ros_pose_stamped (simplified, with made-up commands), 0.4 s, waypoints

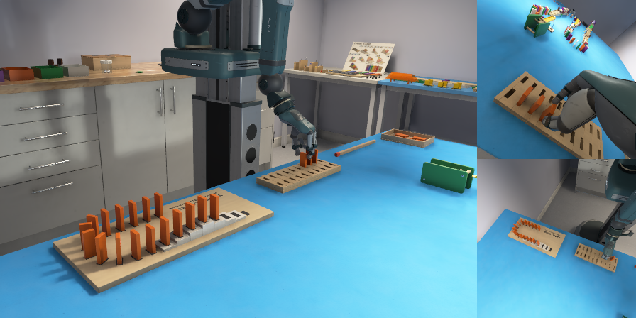R 19 437 60, -11 2 -99, 9 100 1, 16, tips 15 25 124, 16 69 126, 6 44 74. Base. Camera 1056 1069 433, -72 -62 -31, -66 75 2
pose: {position: {x: 0.0188, y: 0.4374, z: 0.0603}, orientation: {x: -0.046, y: -0.997, z: -0.009, w: 0.054}}
gripper: {position: 0.0164}
thumb: {thumb_x: 0.0151, thumb_y: 0.0249, thumb_z: 0.1241}
index: {index_x: 0.0156, index_y: 0.0688, index_z: 0.1255}
middle: {middle_x: 0.0065, middle_y: 0.0437, middle_z: 0.0741}
base: {forward: 0.0000, left: 0.0000, turn_left: 0.000}

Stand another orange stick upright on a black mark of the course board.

pose: {position: {x: 0.0189, y: 0.4374, z: 0.0594}, orientation: {x: -0.046, y: -0.997, z: -0.010, w: 0.054}}
gripper: {position: 0.0104}
thumb: {thumb_x: 0.0151, thumb_y: 0.0289, thumb_z: 0.1241}
index: {index_x: 0.0156, index_y: 0.0638, index_z: 0.1255}
middle: {middle_x: 0.0064, middle_y: 0.0437, middle_z: 0.0743}
base: {forward: -0.0001, left: 0.0000, turn_left: 0.000}
